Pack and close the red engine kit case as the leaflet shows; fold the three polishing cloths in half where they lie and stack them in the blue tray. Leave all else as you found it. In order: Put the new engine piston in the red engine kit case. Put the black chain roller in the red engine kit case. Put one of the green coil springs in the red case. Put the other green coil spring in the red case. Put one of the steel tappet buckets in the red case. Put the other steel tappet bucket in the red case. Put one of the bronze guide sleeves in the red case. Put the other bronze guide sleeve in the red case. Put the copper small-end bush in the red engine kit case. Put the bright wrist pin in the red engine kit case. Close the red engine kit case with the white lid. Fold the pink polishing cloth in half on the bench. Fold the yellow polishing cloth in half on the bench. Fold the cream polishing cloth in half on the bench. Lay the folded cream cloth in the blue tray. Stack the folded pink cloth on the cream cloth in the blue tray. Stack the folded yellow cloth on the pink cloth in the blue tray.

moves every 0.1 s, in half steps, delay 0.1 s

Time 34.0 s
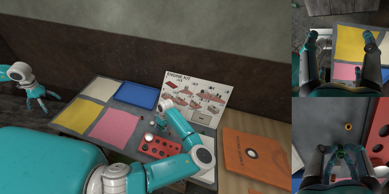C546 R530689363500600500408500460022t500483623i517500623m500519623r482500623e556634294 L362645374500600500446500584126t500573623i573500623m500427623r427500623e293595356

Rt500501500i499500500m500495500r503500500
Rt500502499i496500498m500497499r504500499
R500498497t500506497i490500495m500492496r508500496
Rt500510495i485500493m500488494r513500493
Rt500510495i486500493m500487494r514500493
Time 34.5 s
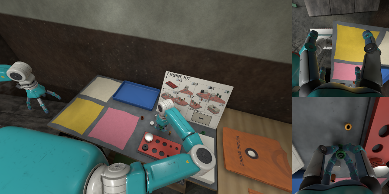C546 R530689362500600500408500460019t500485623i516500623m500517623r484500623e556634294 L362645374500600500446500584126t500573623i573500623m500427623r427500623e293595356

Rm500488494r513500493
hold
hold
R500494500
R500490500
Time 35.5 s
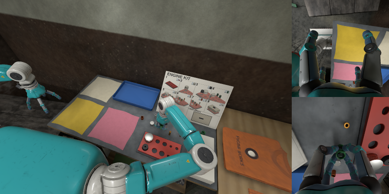C546 R531681362500600500408500460018t500485623i516500623m500517623r484500623e557630294 L362645374500600500446500584126t500573623i573500623m500427623r427500623e293594356

R485464459
R481478443
R478492435
R478498432
R481500438
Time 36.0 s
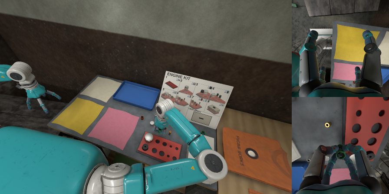C546 R526677348500600501408500460018t500485623i516500623m500517623r484500623e559622283 L362645374500600500446500584126t500573623i573500623m500427623r427500623e293595356

R485508450
R488516464
R495520480
R497518491
R499512496
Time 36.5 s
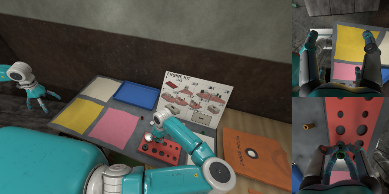C546 R523681339500600501408500460018t500485623i516500623m500517623r484500623e559619277 L362645374500600500446500584126t500573623i573500623m500427623r427500623e293595356

R499506499
hold
R500498500
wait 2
R500500500
R503502500
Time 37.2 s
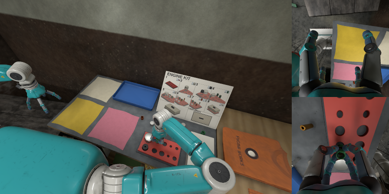C546 R523682339500600501408500460018t500485623i516500623m500517623r484500623e559620277 L362645374500600500446500584126t500573623i573500623m500427623r427500623e293595356

R504504501
R503504500
R500502500
hold
hold
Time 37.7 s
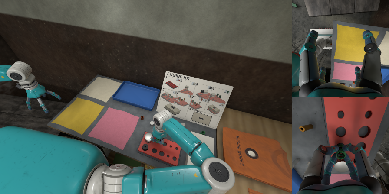C546 R523684340500600500408500460018t500485623i516500623m500517623r484500623e559620277 L362645374500600500446500584126t500573623i573500623m500427623r427500623e293595356

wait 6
R500498497i486499493r512499494
hold
hold
R500500500
R500504500
R499506499
R500506497
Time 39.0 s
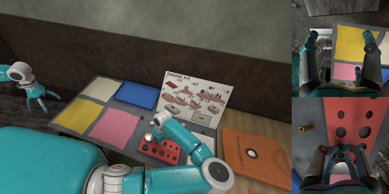C546 R523685340500600500408500460018t500485623i516500623m500517623r484500623e559621277 L362645374500600500446500584126t500573623i573500623m500427623r427500623e293595356

R500504497
R500504500
R500504500i487499493m501488494r512499494
Ri487499493m501488494r512499494
Ri487499493m501488494r512499494
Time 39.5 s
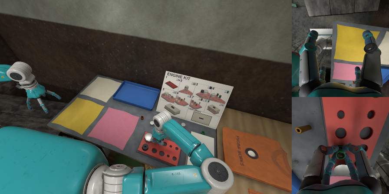C546 R523687340500600500408500460018t500485623i516500623m500517623r484500623e559622277 L362645374500600500446500584126t500573623i573500623m500427623r427500623e293595356

R499498499i487499494m501488494r512499494
Ri487499494m501488494r512499494
Ri487499494m501488494r512499494
Rt500507497i490499496m501491496r509499496
Rt500502499i496500499m500497499r503500499
Rt500499500i501500500m500501500r499500500
Rt500498500i502500500m500502500r498500500
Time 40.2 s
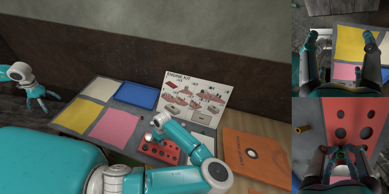C546 R523687340500600500408500460021t500484623i517500624m500518623r483500623e559622277 L362645374500600500446500584126t500573623i573500623m500427623r427500623e293595356

Rt500497500i503500500m500503500r497500500
Rt500496500i504500500m500504500r496500500
Rt500492500i507500500m500507500r492500500
Rm500505500r494500500
Rm500504500
Rr498500500
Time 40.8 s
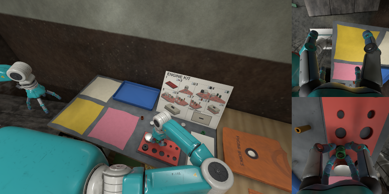C546 R523687340500600500408500460037t500475623i525500624m500525623r475500623e559622277 L362645374500600500446500584126t500573623i573500623m500427623r427500623e293595356

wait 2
R500494500t500503499i495500498m500496499r504500499
R500488500t500507498i490500496m500491497r509500497
R501478499t500502499i497500499m500498499r502500499
R500468497t500499501i502500501m500501501r499500501
R501454499497498500500t500497501i505500502
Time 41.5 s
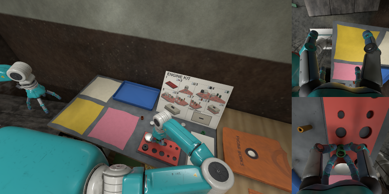C546 R524684340500600500408500460029t500479622i519500621m500521621r480500622e559620277 L362645374500600500446500584126t500573623i573500623m500427623r427500623e293595356

R508448500
R535458507496500501500
R564474511494500503500
R580488514494498503500
R586494517494498503500
